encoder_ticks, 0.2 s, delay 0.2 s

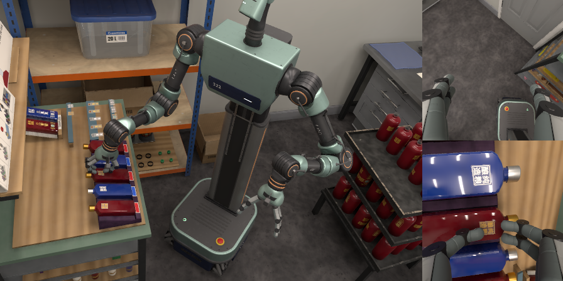R joints 9 11 98 -2 -93 43, 519 -347 93, 24 -22 -94, 68 -65 33, 25, tips 0 -22 130, 12 20 130, -12 21 131. L joints -10 41 137 32 -92 119, 421 310 212, 43 0 -90, 0 -100 0, 126, tips 0 75 145, 12 -74 147, -12 -74 147. Torso joints 785. Base. Camera 1209 422 1331, -65 -29 -71, -52 85 13
2153,2171,3165,2023,990,2533,25,0,-22,130,12,20,130,-12,21,131,1929,2513,3606,2412,997,3399,126,0,75,145,12,-74,147,-12,-74,147,785,0,0,2048

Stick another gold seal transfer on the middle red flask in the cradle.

2156,2173,3153,2001,1027,2533,25,0,-22,130,12,20,131,-12,21,130,1929,2514,3606,2412,998,3400,126,0,75,145,12,-74,147,-12,-74,147,785,0,0,2048
